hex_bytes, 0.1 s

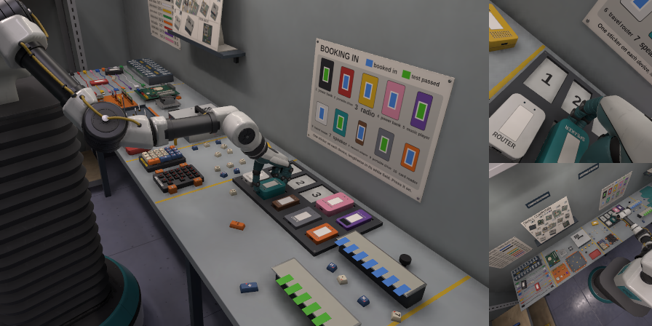R 78 599 948, 0 100 -1, 86 0 51, 72, tips 15 4 124, 24 91 126, 6 91 125, -10 43 56, -22 42 51. Base. Camera 634, 0 49 87, 100 -1 0

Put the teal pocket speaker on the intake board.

80080080080080080065D7EB72081F80786B80280386C812800800800800800800800800800
